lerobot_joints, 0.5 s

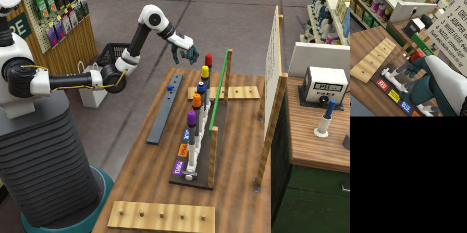R joints 78 9 75 -11 -110 14, 634 -349 273, 2 -1 -100, 87 -49 2, 41, tips 15 19 125, 24 74 125, 7 75 126, -10 40 66, -21 39 59. Torso joints 267. Base. Camera 89 -1279 906, 35 67 -65, 87 -49 -3
{"j1.pos": 77.8, "j2.pos": 8.8, "j3.pos": 75.0, "j4.pos": -11.1, "j5.pos": -110.3, "j6.pos": 14.4, "grip.pos": 43, "thumb_x.pos": 15.4, "thumb_y.pos": 18.7, "thumb_z.pos": 125.0, "index_x.pos": 24.2, "index_y.pos": 74.3, "index_z.pos": 125.4, "middle_x.pos": 6.7, "middle_y.pos": 74.8, "middle_z.pos": 125.7, "ring_x.pos": -9.5, "ring_y.pos": 40.1, "ring_z.pos": 66.0, "little_x.pos": -21.5, "little_y.pos": 39.2, "little_z.pos": 59.4, "t1.pos": 266.6, "forward.pos": 0.0, "left.pos": 0.0, "turn_left.pos": 0.0}

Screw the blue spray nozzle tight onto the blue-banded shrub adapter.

{"j1.pos": 65.3, "j2.pos": -1.6, "j3.pos": 81.1, "j4.pos": -14.9, "j5.pos": -104.4, "j6.pos": 14.6, "grip.pos": 43, "thumb_x.pos": 15.5, "thumb_y.pos": 18.3, "thumb_z.pos": 124.8, "index_x.pos": 24.2, "index_y.pos": 74.4, "index_z.pos": 125.4, "middle_x.pos": 6.6, "middle_y.pos": 74.8, "middle_z.pos": 125.6, "ring_x.pos": -9.6, "ring_y.pos": 40.3, "ring_z.pos": 65.3, "little_x.pos": -21.7, "little_y.pos": 39.3, "little_z.pos": 59.2, "t1.pos": 266.7, "forward.pos": 0.0, "left.pos": 0.0, "turn_left.pos": 0.0}
